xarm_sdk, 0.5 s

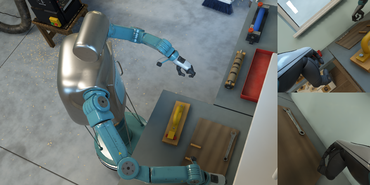R 553 -548 40, 0 0 -100, 98 -18 0, 2, tips 18 34 106, 18 58 107, 6 45 64. L 516 28 126, 14 -21 -97, -83 50 -23, 12, tips 18 -28 106, 18 -66 108, 6 -44 75. Base. Camera 389 -871 1473, -10 53 -84, 98 -8 -16
right.set_servo_cartesian([552.6, -548.0, 40.2, 179.9, -0.1, 79.4])
right.set_gripper_position(20)
right.move_thumb(18.1, 34.2, 105.6)
right.move_index(18.4, 58.3, 107.3)
right.move_middle(6.4, 44.5, 64.4)
left.set_servo_cartesian([516.2, 28.2, 126.4, -166.7, -5.9, -122.6])
left.set_gripper_position(104)
left.move_thumb(17.5, -28.2, 106.0)
left.move_index(17.8, -65.9, 107.5)
left.move_middle(6.1, -44.0, 74.6)
base.move(0.0, 0.0, 0.0)

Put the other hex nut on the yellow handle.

right.set_servo_cartesian([502.7, -447.6, 53.8, 180.2, -0.3, 79.4])
right.set_gripper_position(0)
right.move_thumb(18.4, 36.1, 104.5)
right.move_index(19.3, 55.6, 105.7)
right.move_middle(6.4, 44.0, 65.1)
left.set_servo_cartesian([504.9, -0.6, 107.7, -170.2, -7.8, -116.4])
left.set_gripper_position(105)
left.move_thumb(17.6, -28.0, 106.1)
left.move_index(17.8, -66.1, 107.6)
left.move_middle(6.1, -44.3, 74.6)
base.move(0.0, 0.2, 0.0)
